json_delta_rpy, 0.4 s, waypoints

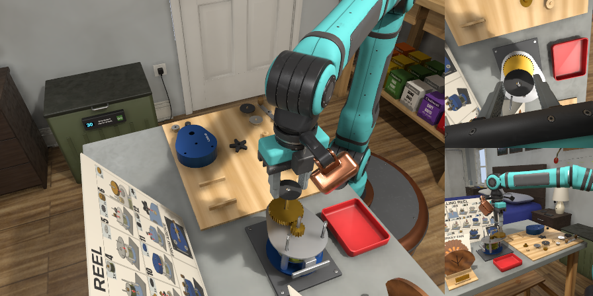R 505 333 1021, -1 1 -100, -100 0 1, 49. Camera 750 708 1510, -22 -71 -66, -94 33 -4

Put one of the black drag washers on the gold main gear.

{"arm": {"position": {"x": -0.1, "y": 0.5, "z": -24.5}, "grip": 0.37}}
